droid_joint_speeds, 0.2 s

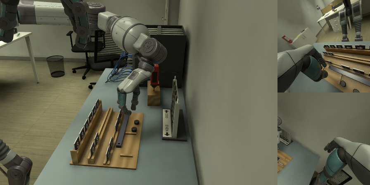R joints 16 124 23 119 102 -57 45, 605 -338 1340, 0 0 -100, 100 0 0, 119, tips 21 -14 152, 30 130 154, 6 130 155. L joints 107 31 -97 79 126 -77 -93, 706 50 946, 1 -2 -100, 67 74 -1, 15, tips 21 -41 153, 29 -75 155, 5 -76 155. Torso joints 489. Base. Camera 808 -720 1433, -7 88 -47, 100 8 0

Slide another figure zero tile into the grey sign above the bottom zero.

[0.00, 0.00, 0.00, 0.00, 0.00, 0.00, 0.00, 0.00, 0.000, 0.000, 0.000, 0.000, 0.000, 0.000, 0.000, 0.000, 0.000, -0.02, -0.19, -0.07, -0.01, -0.07, -0.28, -0.45, 0.88, 0.000, 0.000, 0.000, 0.000, 0.000, 0.000, 0.000, 0.000, 0.000, 0.000, 0.000, 0.000, 0.00]
